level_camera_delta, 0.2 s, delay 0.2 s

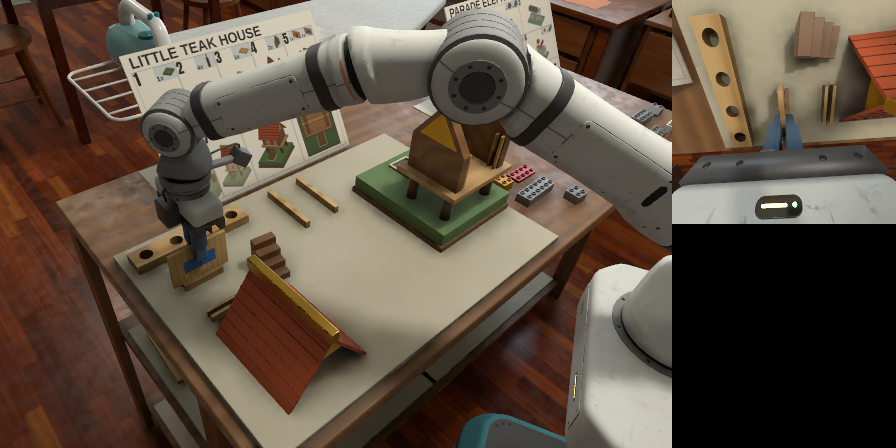R -187 574 587, 0 100 0, 67 0 -74, 5. Base. Camera 651, 3 66 75, 100 -5 0

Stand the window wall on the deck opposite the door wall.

R545439511500500500495 B500500500
